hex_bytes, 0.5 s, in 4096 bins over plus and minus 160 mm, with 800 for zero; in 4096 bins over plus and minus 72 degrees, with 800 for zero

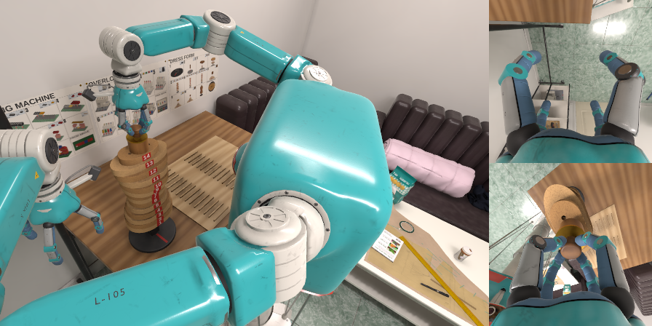R -241 426 594, 0 100 0, 33 0 94, 24, tips 0 -17 122, 18 0 122, 0 20 123, -19 0 122. L -300 500 311, -2 100 1, 98 2 21, 107, tips 0 60 123, 60 0 123, 0 -60 123, -61 0 123. Base. Camera 917, 9 65 76, 99 -13 0

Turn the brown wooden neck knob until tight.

7EC8057AC80A7FD6C6BBB8006BA8A19C37E690780D9EA92163A7E6916800800800800800800270800800800800800800800800800800800800800800800
